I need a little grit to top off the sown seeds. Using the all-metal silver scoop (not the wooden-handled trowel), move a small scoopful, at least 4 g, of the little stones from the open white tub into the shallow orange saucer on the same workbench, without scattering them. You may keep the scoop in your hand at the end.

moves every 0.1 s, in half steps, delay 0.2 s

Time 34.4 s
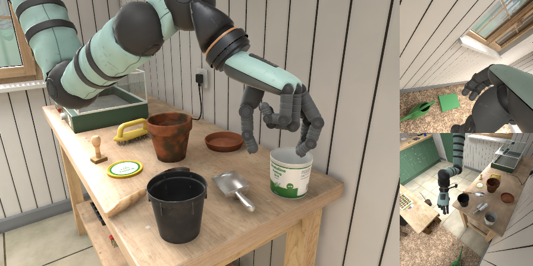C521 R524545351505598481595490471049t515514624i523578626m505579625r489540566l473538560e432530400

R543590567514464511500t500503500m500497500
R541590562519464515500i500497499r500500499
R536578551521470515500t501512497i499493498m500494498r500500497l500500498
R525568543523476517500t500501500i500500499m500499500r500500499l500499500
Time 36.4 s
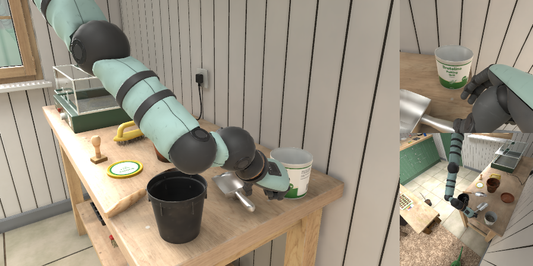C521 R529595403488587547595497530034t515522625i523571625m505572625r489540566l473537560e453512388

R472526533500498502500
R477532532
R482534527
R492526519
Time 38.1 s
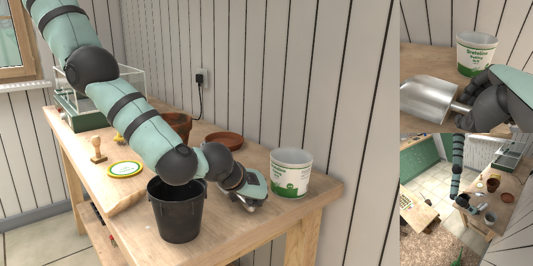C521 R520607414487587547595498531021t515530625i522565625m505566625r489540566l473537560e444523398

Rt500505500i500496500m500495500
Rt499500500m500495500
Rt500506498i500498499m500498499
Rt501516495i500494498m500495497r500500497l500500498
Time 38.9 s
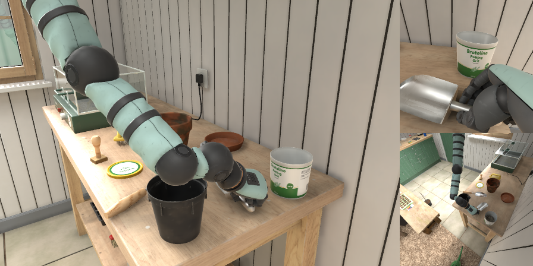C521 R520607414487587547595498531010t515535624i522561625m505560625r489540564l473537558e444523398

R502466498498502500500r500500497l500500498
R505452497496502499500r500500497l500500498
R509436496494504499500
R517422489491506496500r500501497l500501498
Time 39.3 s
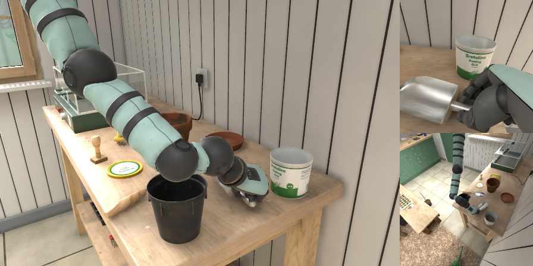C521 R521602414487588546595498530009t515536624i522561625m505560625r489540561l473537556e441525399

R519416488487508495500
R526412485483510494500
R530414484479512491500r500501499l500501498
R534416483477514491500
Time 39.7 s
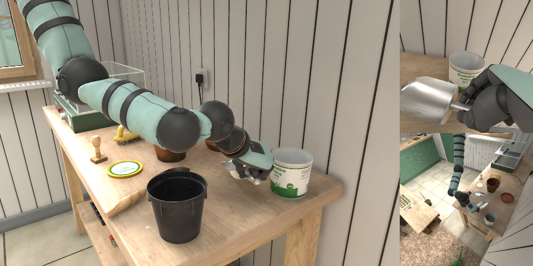C521 R524586412491591539597498526009t515536624i522561625m505560625r488541557l473538553e437529403

R536424487475516492500
R538430488473516492500t504524490r500501499l500501499
R537438492473516492500
R538446494473516492500
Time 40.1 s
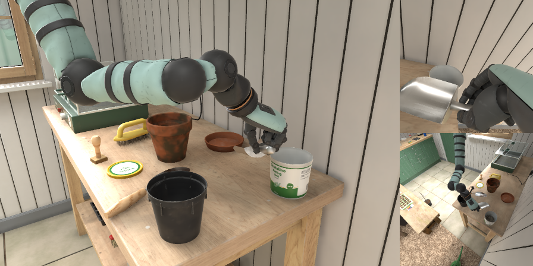C521 R531568408501597523599496516009t515536624i522561625m505560625r488542556l472539551e437530406

R533460497477514495500
R529470498480512496500
R525476499482510496500
R520484500484508497500
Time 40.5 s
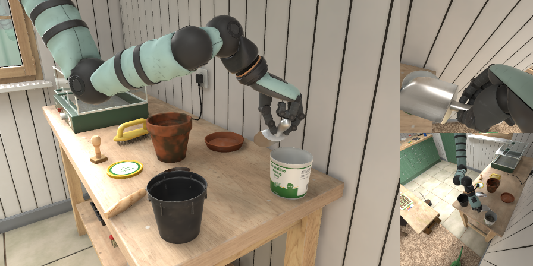C521 R539557405507600503600493505009t515536624i522561625m505560625r488543556l472540551e439530412

R516494502488508497500
R512500501490506498500
R506500499492504498500
hold
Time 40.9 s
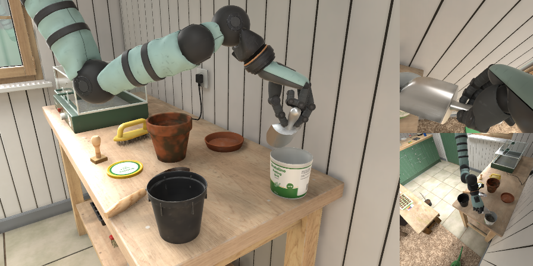C521 R544553405509599492600491499009t515536624i522561625m505560625r488543556l472540551e438532419

hold
R500500498
hold
R506496501496500499500
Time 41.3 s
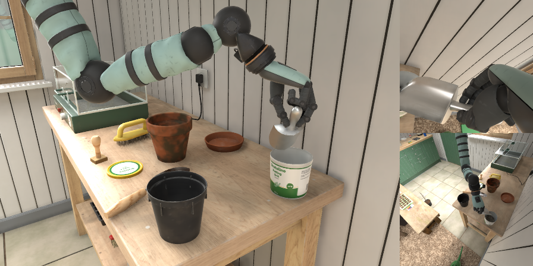C521 R545553405509599488600490498009t515536624i522561625m505560625r488543556l472540551e437533422

R507492506490502500500
R508490510487502501500
R506492511487502503500
R508492512485504503500
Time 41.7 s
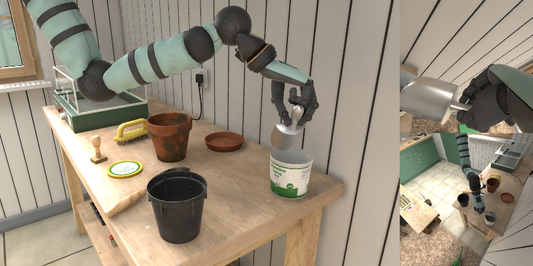C521 R546552405510598485599490497009t515536624i522561625m505560625r488543556l472540551e438532424

R509492514485504505500
R509492516482504506500
R511490517480502506500
R517490524474504507500
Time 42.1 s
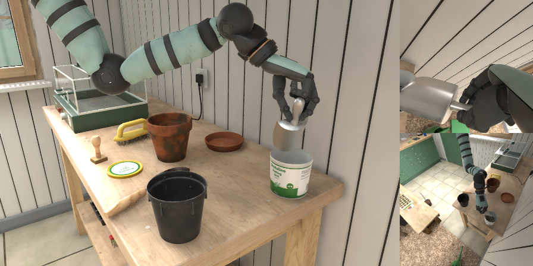C521 R547550408507596475600492496009t515536624i522561625m505560625r488543556l472540551e445529431

R522488531468506507500
R518498541464504506500
R509514541462504504500
R503530540465504500500
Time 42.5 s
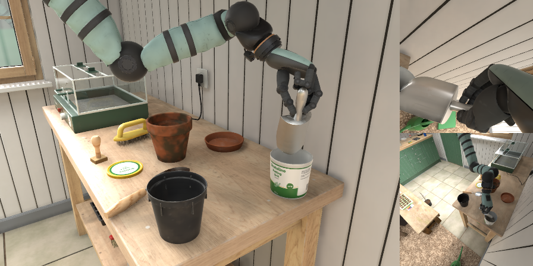C521 R551548412502590457600495494009t515536624i522561625m505560625r488543556l472540551e454523440

R502542537469502499500
R500556527480502500500
R503562515488500499500
R503560505494500499500
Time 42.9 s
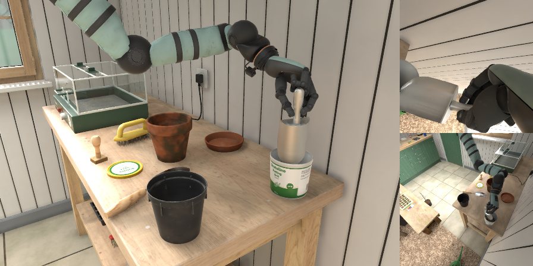C521 R552554420498576435600496493009t515536624i522561625m505560625r488543556l472540551e454521449

R503552503
R503540503502500498500
R502532502506500499500
R500524498514498501500
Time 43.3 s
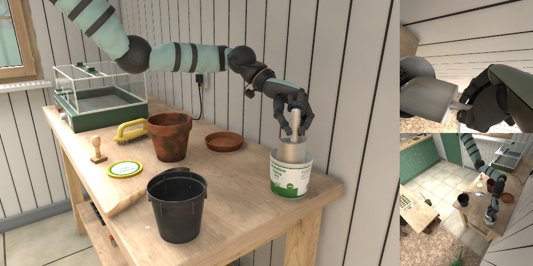C521 R552566422498571430600495492009t515536624i522561625m505560625r488543556l472540551e453521450

R499520494522498501500
R498516489531496501500
R500514490536496502500
R501516486538496502500
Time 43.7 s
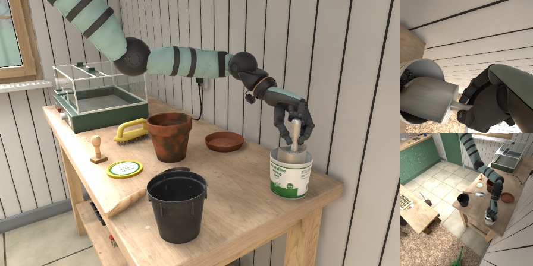C521 R553572421499578437600495492009t515536624i522561625m505560625r488543556l472540551e452523448

R502514484538496502500
R498502479536496502500
R498490473534498502500
R499482469533498501500
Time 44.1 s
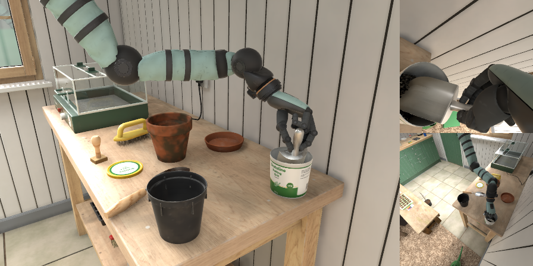C521 R554575420500592460600498495009t515536624i522561625m505559624r488543556l472540551e448527439

R501478467531496501500
R501480467529498500500t503524490m500490496
R501486469527498500500
R502490472527498500500
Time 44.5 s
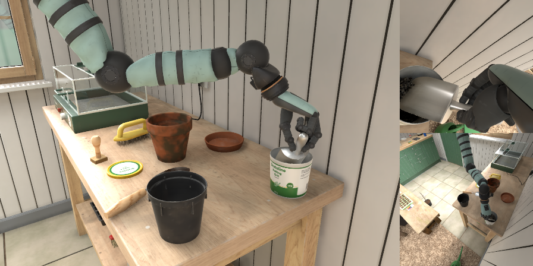C521 R553572414499599483600500497009t516536624i522561625m505559624r488543556l472540551e446529429

R502492472529498500500
R505494470531498501500
R503498468533498501500
R505502466534496502500
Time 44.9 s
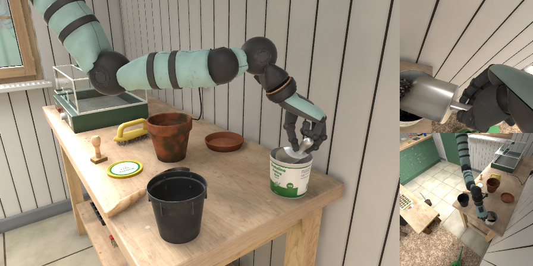C521 R554571409499600502600501498009t516536624i522561625m505559625r488543556l472540551e447527418

R505504466536496502500
R505506466537496500500
R505510470535498500500
R506510475529498500500
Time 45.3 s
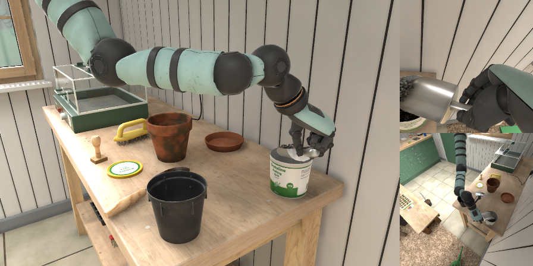C521 R554571403497596526600503501009t516536624i522561625m505559625r488543556l472540551e454519404

R504508480522498501500
R503508484518498502500
R502506492510500500500
hold
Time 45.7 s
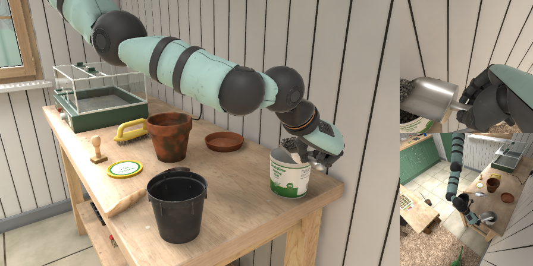C521 R555573399496588547600502503009t515536624i522561625m505559625r488543556l472540551e461506392

hold
R500498500
R500498500502500500500
hold
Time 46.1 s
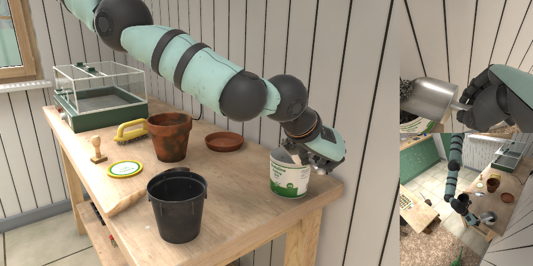C521 R555574398497586550600502503009t515536624i522561625m505559625r488543556l472540551e464501389

hold
hold
hold
hold
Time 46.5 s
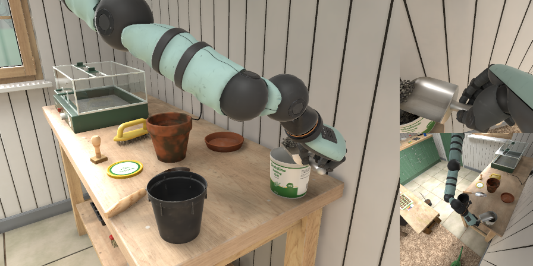C521 R555574398496586551600502503009t515536624i522561625m505559625r488543556l472540551e464501389

hold
hold
hold
hold
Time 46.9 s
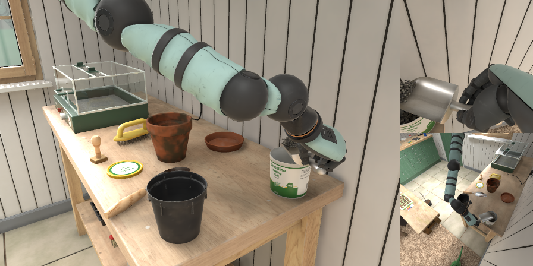C521 R555574398496586551600502503009t515536624i522561625m505559625r488543556l472540551e464501389

hold
hold
hold
Rt502523490i499485494
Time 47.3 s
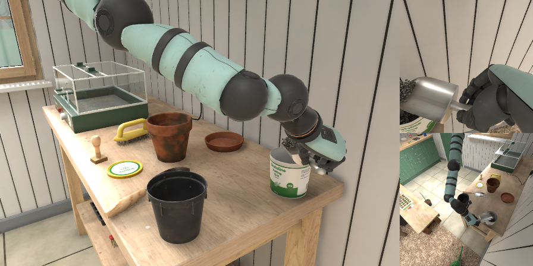C521 R555574398496586551600502503009t516536624i522561625m505559625r488543556l472540551e464501389

R497500505
R492500517502498500500
R484504533506498501500
R480504545508498500500
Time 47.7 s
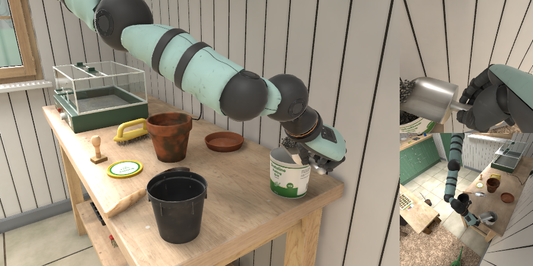C521 R555574398496586551600502503009t515536624i522560625m505559625r488543556l472540551e463502389

R475504556508496500500
R474500564506496501500
R472498570504494501500
R471498577502494500500
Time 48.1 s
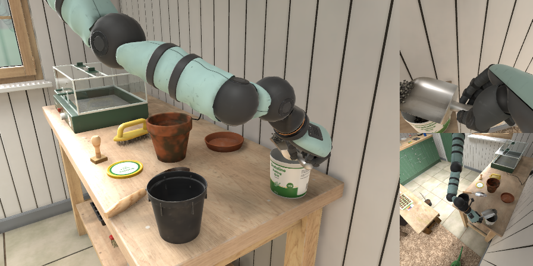C521 R551575408495584554600502506009t515535624i522560625m505559625r488543556l472540551e459510395

R472496580502492500500
R472498582502490500500
R474500578502492500500
R476506581502490500500
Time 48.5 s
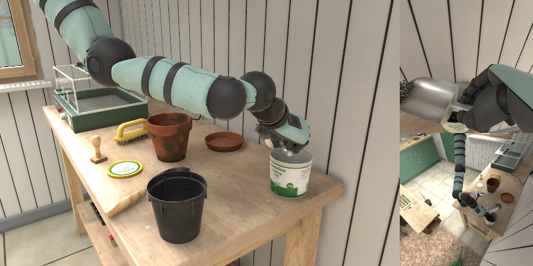C521 R545574425492583555599503511009t515536624i522560625m505559625r488543556l472540551e452520404

R476510581502490500500
R478510579500488500500
R479518577500488500500
R485522575502488500500
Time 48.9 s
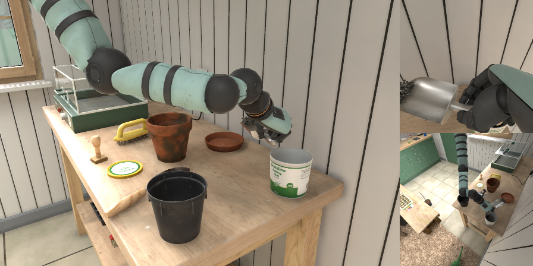C521 R539575442488583555598503518009t515536624i522560625m505559625r488543556l472540551e447526412

R485530575500486500500
R491534570498484498500
R492536562497486497500
R497534552495486497500
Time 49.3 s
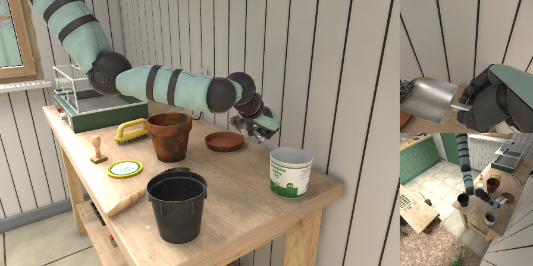C521 R535581459482583553596503528009t515536624i522560625m505559625r488543556l472540551e446528419

R499532543492488498500
R500526529494492499500
R498518516497494497500
hold
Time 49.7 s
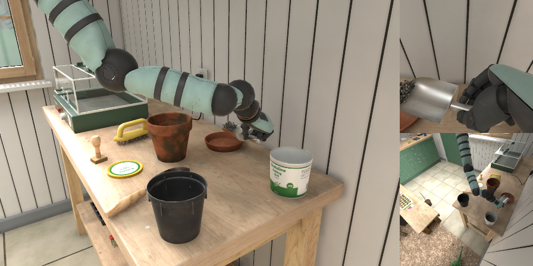C521 R534589471478585547593503538009t515536624i522560625m505559625r488543556l472540551e449527425

R502500502500500500500
hold
hold
hold
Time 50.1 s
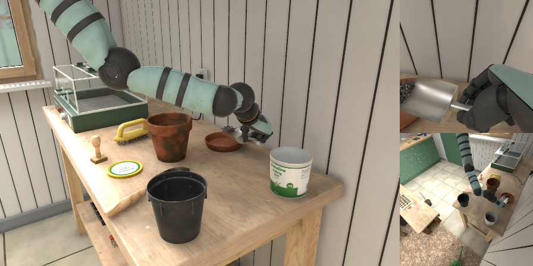C521 R534591473478587545592503540009t515535624i522560625m505559625r488543556l472540551e449526426

R503490503490498498500
R508480510481494494500
R510474519475490490500
R508474518472490490500
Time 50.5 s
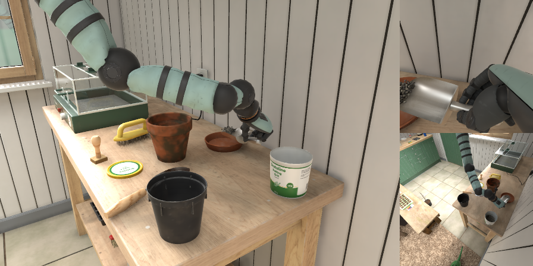C521 R534590474478589540591504541009t515535624i522560625m505559625r488543556l472540551e449526427

R507472522470490487500
R507472526470488485500
R504470530473488484500
R497470530473490482500t504524491
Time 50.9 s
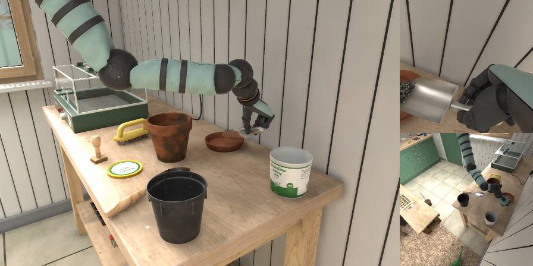C521 R536584477484597518588505547009t515535624i522560625m505559625r488543556l472540551e447528432

R493470531473490482500
R493470531474490480500
R493474531476490478500
R487478532478492481500
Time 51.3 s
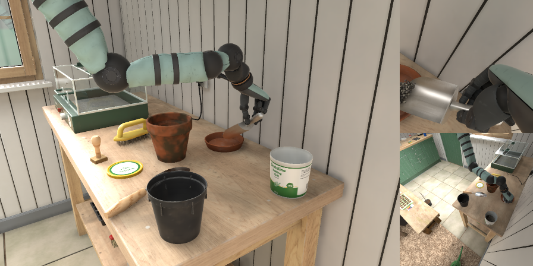C521 R536578483497600497585504553009t515535624i522560625m505559625r488543556l472540551e441530439

R487478532478492481500
R485480531476492478500
R481484531476494478500
R478486534476494478500
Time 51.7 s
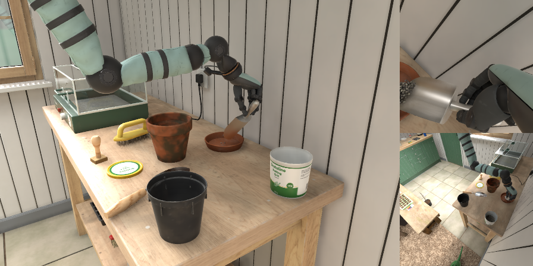C521 R534573490513597480581501559009t515536624i522560625m505559625r488543556l472540551e434533447

R476486536475492476500
R474488535475492476500
R470492534475496476500
R468492534475498474500
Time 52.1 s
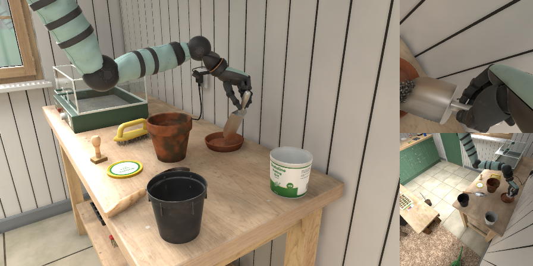C521 R530569497531588464577498563009t515536624i522560625m505559625r488543556l472540551e429533455

R466494535477500474500
R464500533477500474500
R464502535477500474500
R464506533477502474500
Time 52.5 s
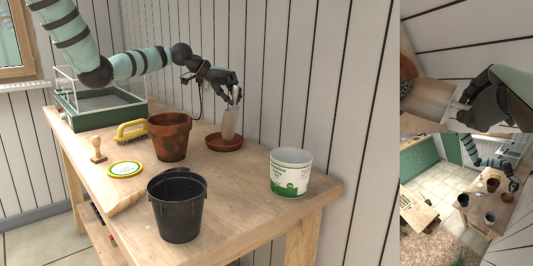C521 R523567504547573450576495565009t515536624i522560625m505559625r488543556l472540551e423533461

R464508533477500474500
R464510533477500474500
R467512530479500477500
R472512526482500480500
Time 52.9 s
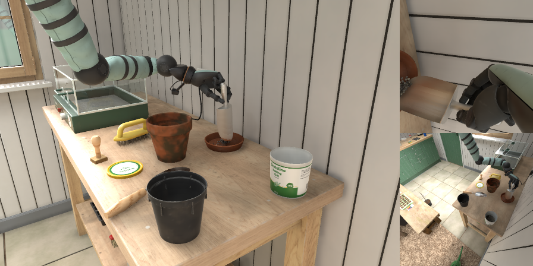C521 R515568510560552439575492566009t515536624i522560625m505559625r488543556l472540551e418531468

R482510516487500485500
hold
R500496500
R498490498
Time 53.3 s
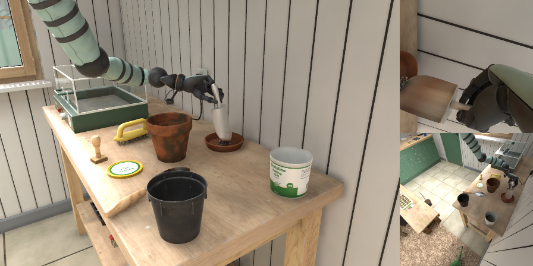C521 R511570515566536433574490567009t515536624i522560625m505559625r488543556l472540551e416527477

R501472496502500502500
R504450493503498503500
R509434486507496506500
R515428479510496510500
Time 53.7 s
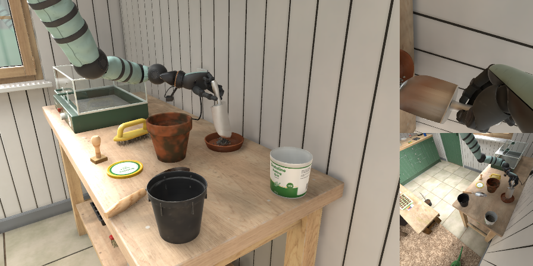C521 R511565514565537434574490567009t515536624i522560625m505559625r488543556l472540551e416528475

R519432478510496510500
R516442481510496508500
R511460486507496506500
hold
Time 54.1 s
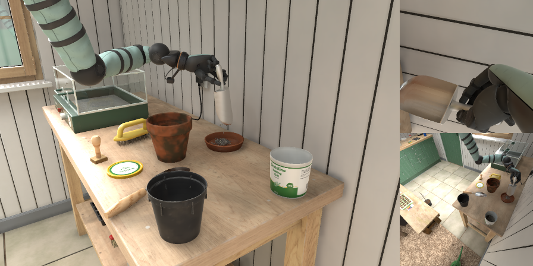C521 R514551510564546439572490569009t515536624i522560625m505559625r488543556l472540551e415532468

R500498498
hold
hold
hold
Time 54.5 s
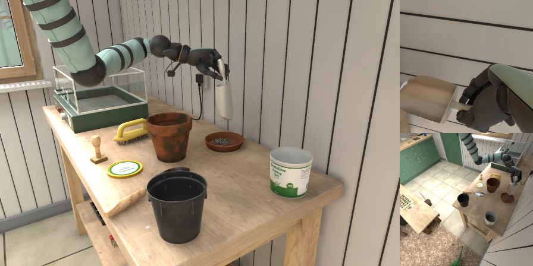C521 R515547509564549441571490570009t515536624i522560625m505559625r488543556l472540551e416532467

hold
hold
Rt502523491i499486495m500489495
hold
